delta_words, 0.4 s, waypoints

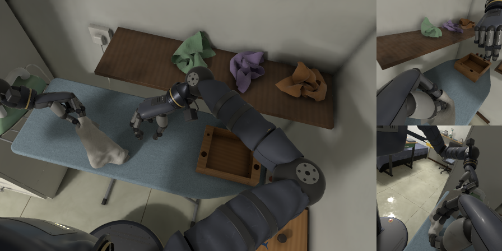R -71 656 314, -15 94 -32, -99 -13 6, 25, tips 15 26 124, 23 67 126, 7 67 125, -10 41 66, -22 39 59. L -282 697 371, 52 74 -43, -63 0 -78, 0, tips 14 -42 125, 23 -50 126, 6 -47 125, -10 -43 56, -22 -41 51. Base. Camera 1833, 6 88 47, 100 -7 0

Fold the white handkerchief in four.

R right 3 down 17 near 7 tipnear 6 cw 15 open 1t500500500i500500500m500500500r500500500l500500500 L left 6 up 23 away 4 tipaway 3 ccw 1 tipleft 3 open 1t503475489i497513494m499510494r500500500l500500500 B500500500
